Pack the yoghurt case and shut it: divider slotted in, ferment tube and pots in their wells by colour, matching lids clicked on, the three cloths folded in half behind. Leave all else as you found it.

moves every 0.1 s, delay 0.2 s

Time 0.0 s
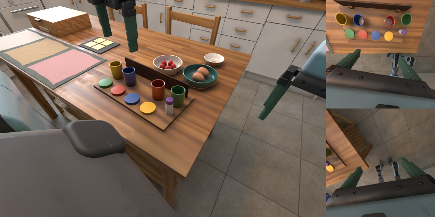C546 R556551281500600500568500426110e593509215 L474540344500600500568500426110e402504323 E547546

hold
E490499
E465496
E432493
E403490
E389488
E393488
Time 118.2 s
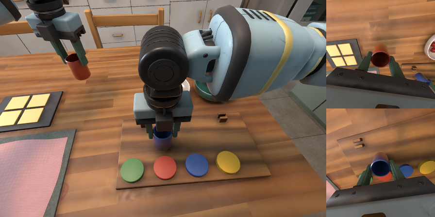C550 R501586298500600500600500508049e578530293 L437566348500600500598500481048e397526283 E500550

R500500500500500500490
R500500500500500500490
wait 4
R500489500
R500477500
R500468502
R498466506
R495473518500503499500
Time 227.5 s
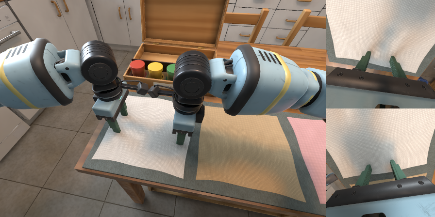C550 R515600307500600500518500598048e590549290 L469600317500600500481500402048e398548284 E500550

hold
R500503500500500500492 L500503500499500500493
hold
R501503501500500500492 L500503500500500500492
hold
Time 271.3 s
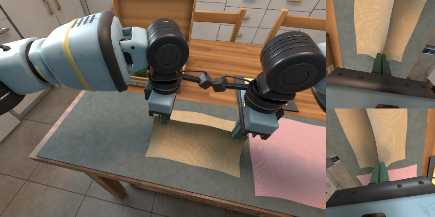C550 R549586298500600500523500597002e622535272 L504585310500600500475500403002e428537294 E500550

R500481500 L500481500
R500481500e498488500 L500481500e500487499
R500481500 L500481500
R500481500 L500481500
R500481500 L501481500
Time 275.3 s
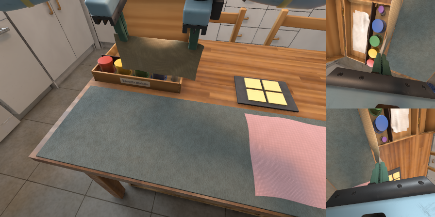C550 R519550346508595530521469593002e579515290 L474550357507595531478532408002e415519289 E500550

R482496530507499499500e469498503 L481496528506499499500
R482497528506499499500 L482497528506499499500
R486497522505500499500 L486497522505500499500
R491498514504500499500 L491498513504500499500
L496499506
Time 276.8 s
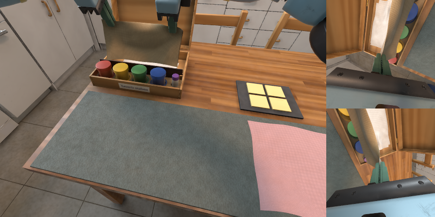C550 R509548363510591541519458589002e560514291 L464547373509590542480543412002e415520289 E500550

B547500500
B535500500
B520500500
hold
hold
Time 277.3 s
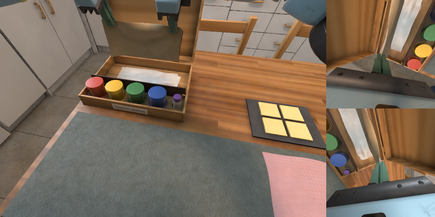C550 R509548363510591540519458589002e560514288 L464548372509591541480542412002e415519287 E500550

hold
hold
hold
hold
hold
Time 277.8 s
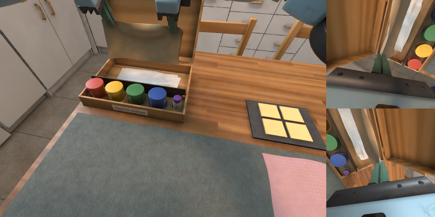C550 R509548363510591541519458589002e560514290 L463547373509590542480543412002e415519289 E500550

hold
hold
hold
hold
hold
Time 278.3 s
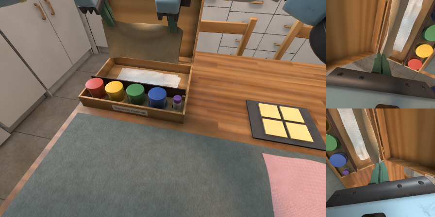C550 R509548363510591541519458589002e560514291 L464547373509590542480543412002e415519289 E500550

hold
hold
hold
hold
hold
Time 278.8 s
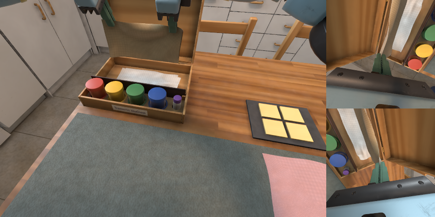C550 R509548363510591541519458589002e560514291 L464547373509590542480543412002e415519289 E500550

hold
hold
hold
hold
hold
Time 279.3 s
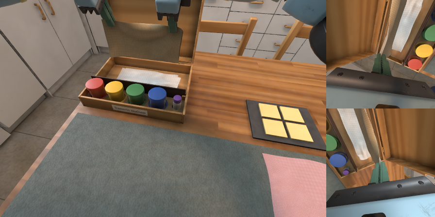C550 R509548363510591541519458589002e560514291 L464547373509590542480543412002e415519289 E500550

hold
hold
hold
hold
R501505504 L501505505
R502510509 L502510509
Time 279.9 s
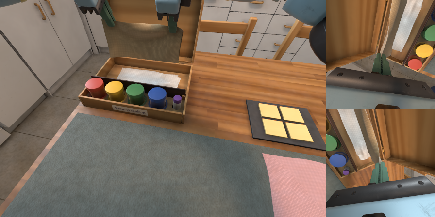C550 R509548363510591541519458589002e560514291 L464547373509590542480543412002e415519289 E500550

R503514514 L503514514
R503516517 L503516517
R504518517 L504517517
R504518516501500501500 L503518516
R503519514 L503519515
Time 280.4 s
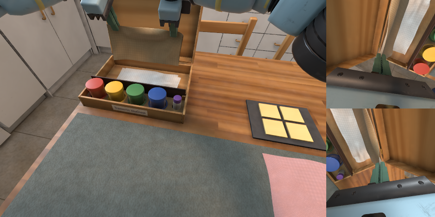C550 R511555370510591541519458589002e556519292 L465555380509591541480542412002e423523292 E500550

R503519513 L502519514
R502521511 L502521511
R501521508 L502521508
R501518506 L501518506
R501512504 L501512504
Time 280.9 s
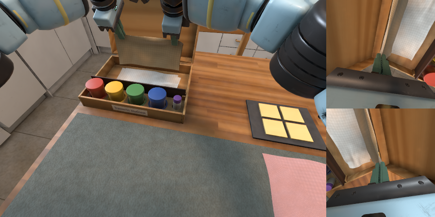C550 R512566376509591541519458589002e553526293 L466566386509591541480542412002e430529294 E500550

R500508500 L500508500
R500507498 L499508498
R500509496 L499509496
R499511494499500500500 L499510494499500500500
R498510492498500500500 L498510492498500501500
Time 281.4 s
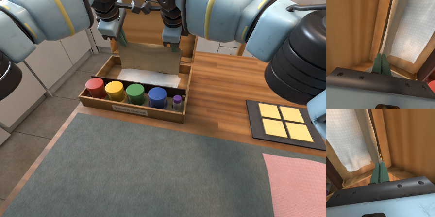C550 R512572377509591541519458588002e555529293 L467572386509591541480542412002e429532294 E500550

R498509491498500500500e506501501 L498510491498500501500
R498508490498500501500e507499501 L498509490498500500500e488500499
R498508490497500501500 L498509490497500500500
R498509490497500501500 L498508491496500500500
R498511491496500501500 L498511491496500501500
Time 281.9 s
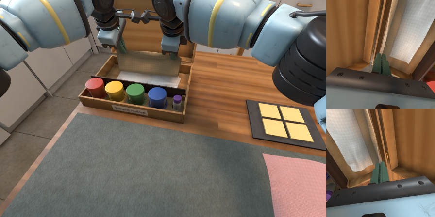C550 R511577372508592538520461590002e558530294 L465577382508592538479539410002e423533293 E500550

R498510492496500501500 L498510491497500501500
R497510491496500501500 L498510491497500501500
R498510490497500500500 L498510491496500501500
R498510491497500500500 L498511491496500501500
R498510491496500501500 L498511490496500501500
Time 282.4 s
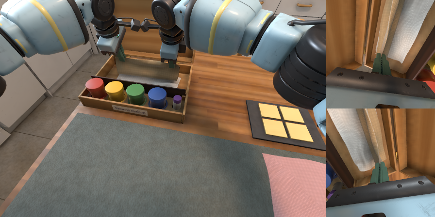C550 R510582367507595532520468592002e560532294 L464582377507595532479532408002e421536293 E500550

R498510491496500501500 L498510490496500500500
R498510490496500501500 L498509490496500500500
R498509490496500501500 L498509490496500501500
R498508490496500501500 L498509490496500501500
R498509490495500501500 L498509490495500501500
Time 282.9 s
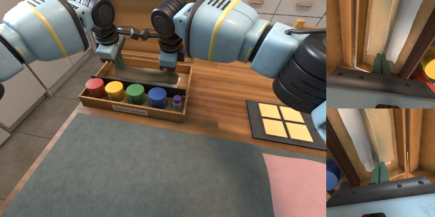C550 R508588361505597525521475594002e561535295 L463588371505597525478525406002e418538292 E500550

R498509490495500501500 L497509490495500501500
R497509490496500501500 L498509490496500501500
R498509489496500501500 L498509490496500501500
R498509489496500501500 L498509490496500501500
R499507493497500500500 L498507492497500501500
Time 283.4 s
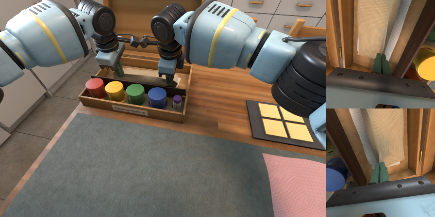C550 R507593356503598517521483596002e563538295 L462593366504598517478517404002e417540292 E500550

R499505495498500500500 L499504495498500500500
L500502498
L500501499499500500500
hold
hold
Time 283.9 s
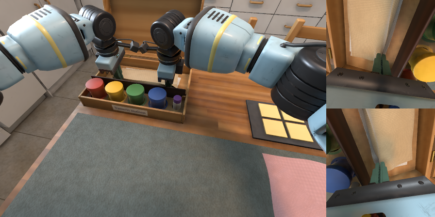C550 R507595353503599514521486597002e563540295 L461595363503599514478514403002e416541292 E500550

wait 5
R500500500500500500522 L500500500500500500522
hold
hold
hold
hold
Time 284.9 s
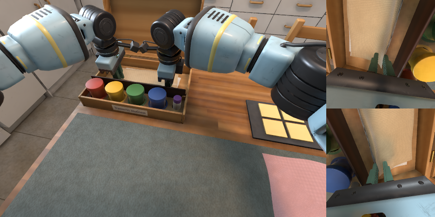C550 R507595353503599514521486597024e563540295 L461595363503599513478514403024e416541292 E500550

hold
R499495499 L500494499
R499488497e500490501 L499488497
R499482497 L499482497502500500500e493488498
R500479499501499500504 L500479498502501500504
R500477500503499500500 L501477500503501499500
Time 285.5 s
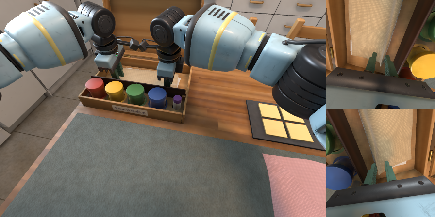C550 R506591353503599514521486597024e563536295 L461591362503599514478514403024e414538291 E500550

R501478501504500499500 L500478501503500499500
R501477502504501499500 L500477502504500499500
R500477502504500499504 L501477502504500499504
R500477502504500499500 L501477502504500499500
R501478502503500499500 L501477502504500499500
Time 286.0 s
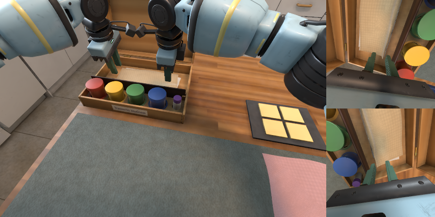C550 R507579353504598520521480596032e565530294 L461579363504598520478521405032e412533290 E500550

R500483502503500499500 L500483501
R500489501 L500489501502500500500
L500495501
R500498500
L500500500
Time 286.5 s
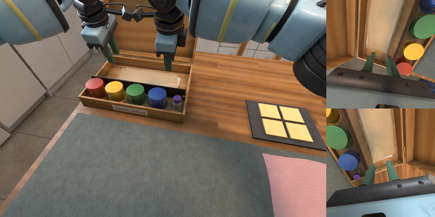C550 R507570354505597525520475595032e565526294 L462570364505597526478526406032e411530290 E500550

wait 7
B498498498
B494493494
B489487489
B484481485
B480477481
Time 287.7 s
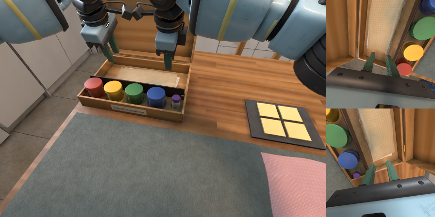C550 R507570354506597525520475595032e566526292 L462570364506597525478526406032e413530289 E500550

B477473478
B474470475
B472468474
B471466472
B470465471
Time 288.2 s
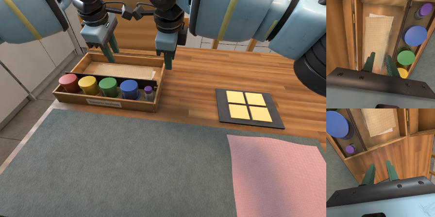C550 R507570354506597525520475595032e565526293 L462570364505597525478526406032e411530290 E500550

B470466471
B471467472
B472468473
B474471475
B478474478
